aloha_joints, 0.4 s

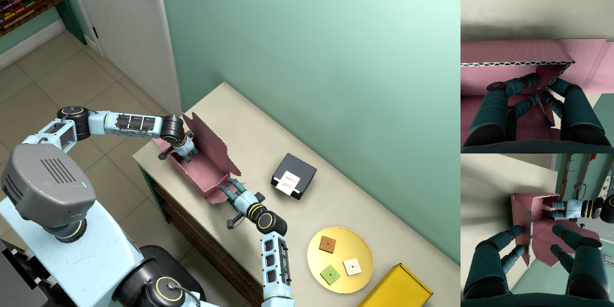R joints 42 62 -65 107 117 -40 -74, 447 -98 131, 15 84 -52, -4 54 84, 45, tips 18 -30 132, 19 31 131, -19 30 132, -19 -30 131. L joints 45 37 -64 101 46 -86 -42, 479 146 40, 19 0 -98, 12 99 3, 0, tips 17 7 130, 19 -5 125, -19 0 126, -19 14 132. Torso joints 732. Base. Camera 104 -404 1270, 34 31 -89, 68 -74 1
[0.778, 0.648, -1.114, 1.759, 0.803, -1.493, -0.737, 0.00, 0.017, 0.007, 0.130, 0.019, -0.005, 0.125, -0.019, 0.000, 0.126, -0.019, 0.014, 0.132, 0.741, 1.081, -1.137, 1.876, 2.043, -0.693, -1.291, 0.40, 0.018, -0.030, 0.132, 0.019, 0.031, 0.131, -0.019, 0.030, 0.132, -0.019, -0.030, 0.131, 0.732, 0.000, 0.000, 0.000]

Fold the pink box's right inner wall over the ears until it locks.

[0.770, 0.643, -1.120, 1.727, 0.809, -1.468, -0.761, 0.00, 0.019, -0.014, 0.118, 0.019, 0.013, 0.115, -0.019, 0.022, 0.112, -0.019, -0.024, 0.108, 0.594, 1.154, -1.051, 1.702, 2.359, -0.835, -1.674, 0.39, 0.018, -0.030, 0.131, 0.019, 0.031, 0.131, -0.019, 0.031, 0.132, -0.019, -0.029, 0.131, 0.731, 0.000, 0.000, 0.000]
